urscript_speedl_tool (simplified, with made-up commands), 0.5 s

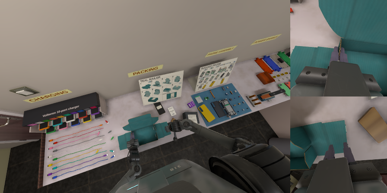R 211 943 46, -10 99 -3, 96 10 28, 30. L -119 956 -4, -18 59 79, 97 -1 23, 6. Base. Head -20 69. Camera 1848, 0 93 36, 100 0 0

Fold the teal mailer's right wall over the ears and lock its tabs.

right: speedl(in_tool([0.002, 0.042, 0.075, -0.02, 0.01, 0.00]), a=5)
right: rq_move(175)
left: speedl(in_tool([0.000, 0.000, 0.000, 0.00, 0.00, 0.00]), a=5)
left: rq_move(254)
set_base([0.000, 0.000, 0.000])
set_head([0.00, 0.00])
